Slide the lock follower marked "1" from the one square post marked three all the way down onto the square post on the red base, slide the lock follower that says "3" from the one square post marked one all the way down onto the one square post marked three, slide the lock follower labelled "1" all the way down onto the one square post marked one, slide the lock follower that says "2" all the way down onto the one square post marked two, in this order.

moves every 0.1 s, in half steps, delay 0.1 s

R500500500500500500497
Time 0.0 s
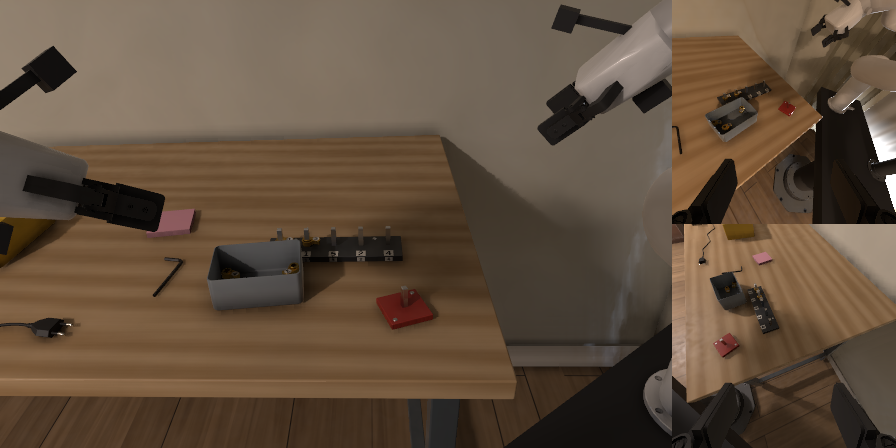C531 R568563417437571530542499591089e583530295 L452554353568556548569474433089e476497241

R490502501
R473506504499498496493
R446514509497494492500
R419518513497492490493
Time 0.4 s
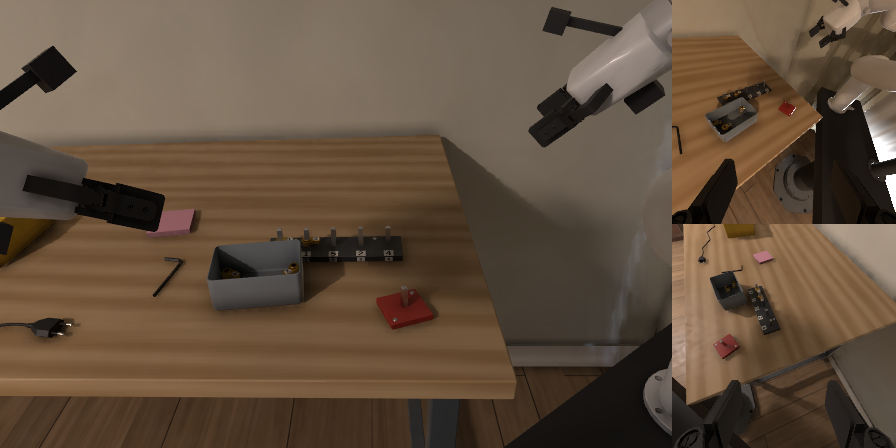C531 R563564418438573528540498591080e584529295 L452554353568556548569474433089e476497241

R401524514498492488500e508470517
R391524517498490488492e500462528
R389528517498490488500e493454537
R389528517498490488492e488452545
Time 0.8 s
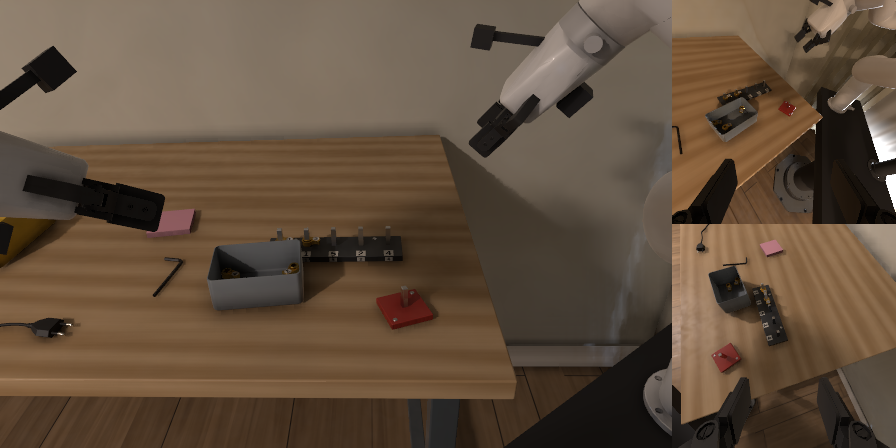C531 R545568420443579523535498594066e585523298 L452554353568556548569474433089e476497241

R387528516498490486500e479454552
R389526517496490485493e472456559
R387526516496490487500e467458564
R389526517498490488492e464464568
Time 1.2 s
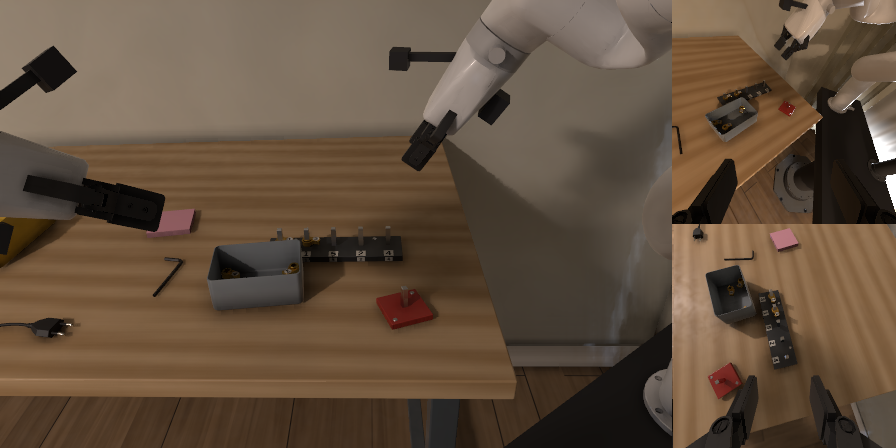C531 R520575424450585516527498596053e579512312 L452554353567556548569474433089e476497241

R387528516498490488500e460470571
R389526517498490486493e455478574
R389528517498490486500e447488575
R390532519498490486493e437502572
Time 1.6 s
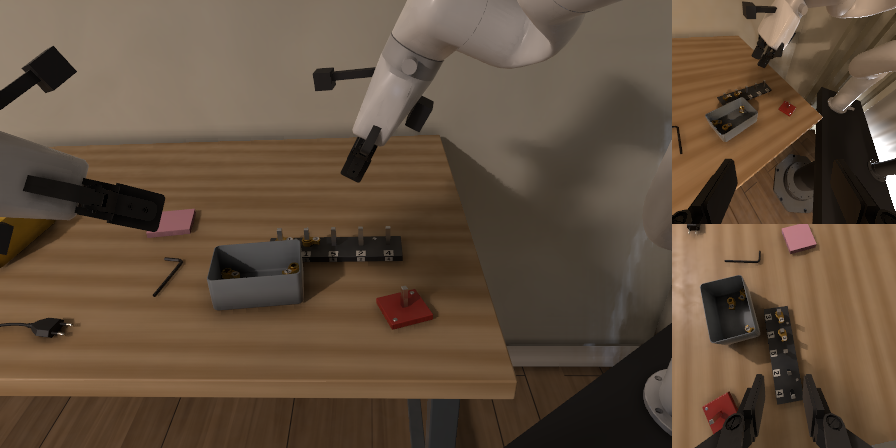C531 R501579427457590511520498598039e573507324 L453554353567556548569474433089e476497241

R393540517498488486500e426520564
R397544518496488485496e417538559
R407558515496488485500
R421570515496490485500
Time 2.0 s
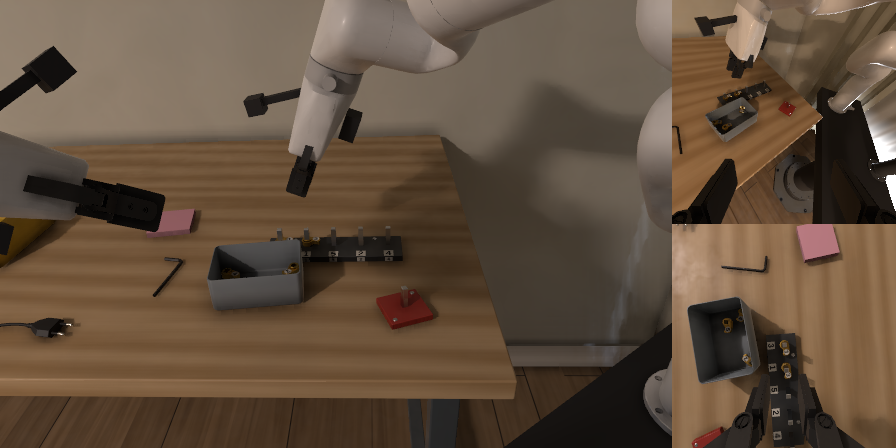C531 R479587429467594505512499599029e559511337 L453554353567556548569474433089e476497241

R446572511498490488500
R469558506499492492500
R491536505
R499518506500500500500
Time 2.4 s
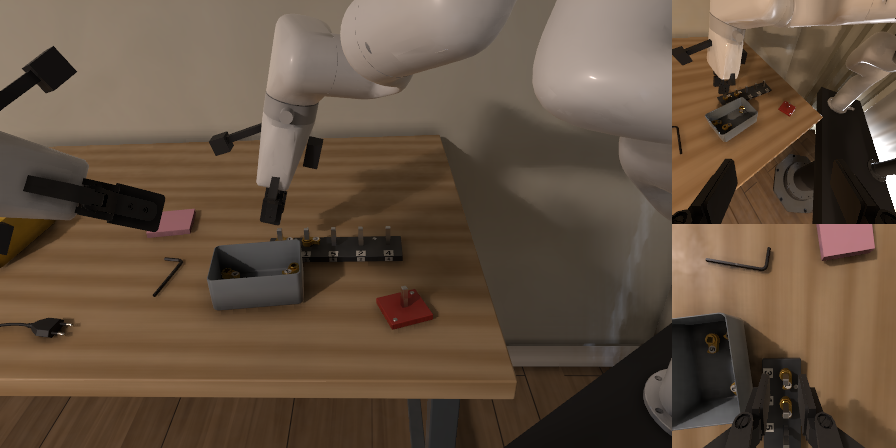C531 R470600431474597502506500600029e547520345 L453554353568556548569474433089e476497241

hold
hold
R500500500
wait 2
R500514500
